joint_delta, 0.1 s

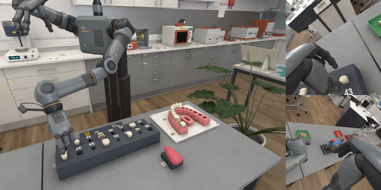R joints 106 40 -63 85 -104 94 -114, 535 67 513, 0 0 -100, 100 0 0, 96, tips 17 -13 122, 29 106 123, 6 107 125, -18 107 121. L joints 47 11 -14 45 -14 -84 85, 713 298 118, -1 0 -100, -37 -93 0, 18, tips 17 -22 124, 26 -70 125, 6 -43 75, -13 -40 67. Torso joints 801. Base. Camera 1012 770 571, -82 -37 -44, -42 91 1

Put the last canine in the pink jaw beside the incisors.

L501498498486500511506499t500500500i500500500m500500500r500500500 B500500500
